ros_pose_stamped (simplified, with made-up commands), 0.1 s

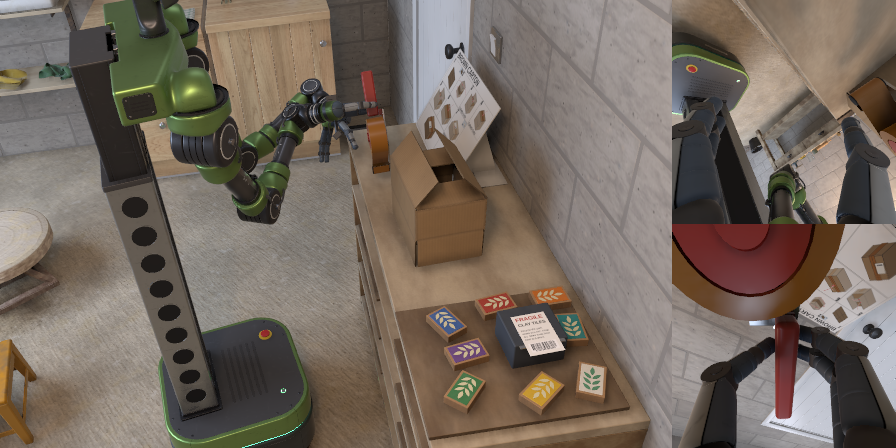R 595 118 244, 99 -17 0, 14 81 -56, 16, tips 0 -16 144, 12 19 147, -12 16 146. L 508 216 51, -10 -70 -71, 54 -63 55, 126, tips 0 75 146, 12 -74 147, -12 -74 146. Base. Camera 25 -1567 1193, 19 77 -61, 95 -30 -8
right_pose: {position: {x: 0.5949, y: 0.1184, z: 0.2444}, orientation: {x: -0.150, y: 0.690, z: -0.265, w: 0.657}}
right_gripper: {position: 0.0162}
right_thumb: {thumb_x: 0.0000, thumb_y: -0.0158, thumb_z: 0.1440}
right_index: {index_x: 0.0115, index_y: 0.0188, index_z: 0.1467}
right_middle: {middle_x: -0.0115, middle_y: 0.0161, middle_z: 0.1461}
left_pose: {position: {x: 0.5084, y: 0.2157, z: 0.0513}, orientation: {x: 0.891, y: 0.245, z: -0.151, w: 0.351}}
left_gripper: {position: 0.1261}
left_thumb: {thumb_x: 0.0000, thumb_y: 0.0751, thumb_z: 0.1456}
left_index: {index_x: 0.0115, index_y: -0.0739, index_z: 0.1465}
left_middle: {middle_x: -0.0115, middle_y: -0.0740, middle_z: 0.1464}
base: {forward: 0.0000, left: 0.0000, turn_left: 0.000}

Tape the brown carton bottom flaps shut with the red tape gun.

right_pose: {position: {x: 0.6089, y: 0.1028, z: 0.3235}, orientation: {x: -0.144, y: 0.690, z: -0.260, w: 0.660}}
right_gripper: {position: 0.0012}
right_thumb: {thumb_x: 0.0000, thumb_y: 0.0032, thumb_z: 0.1350}
right_index: {index_x: 0.0115, index_y: -0.0014, index_z: 0.1387}
right_middle: {middle_x: -0.0115, middle_y: -0.0007, middle_z: 0.1391}
left_pose: {position: {x: 0.5475, y: 0.1831, z: 0.1005}, orientation: {x: 0.919, y: 0.220, z: -0.143, w: 0.293}}
left_thumb: {thumb_x: 0.0000, thumb_y: 0.0742, thumb_z: 0.1452}
left_index: {index_x: 0.0115, index_y: -0.0742, index_z: 0.1465}
left_middle: {middle_x: -0.0115, middle_y: -0.0739, middle_z: 0.1465}
base: {forward: -0.0001, left: 0.0001, turn_left: 0.000}
